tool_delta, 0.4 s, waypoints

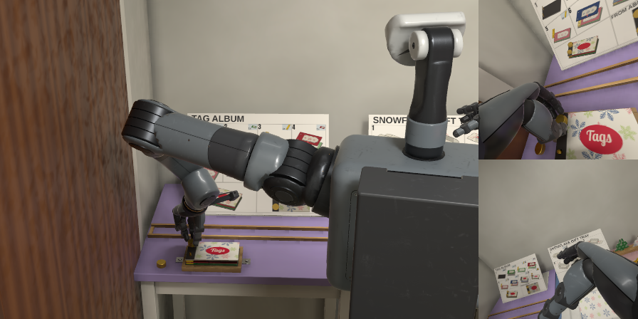R 497 574 1426, -80 50 33, 39 1 92, 96, tips 17 -13 122, 29 106 123, 6 107 125, -18 107 121. L -131 932 1531, 1 100 -1, 46 -1 -89, 16, tips 17 -31 123, 25 -64 124, 6 -65 124, -14 -43 56. Base. Camera 1787, 0 42 91, 100 1 0

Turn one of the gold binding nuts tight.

R500500500 L501497499500500413505t500502500i500498500m500497500r500500500 B500500500
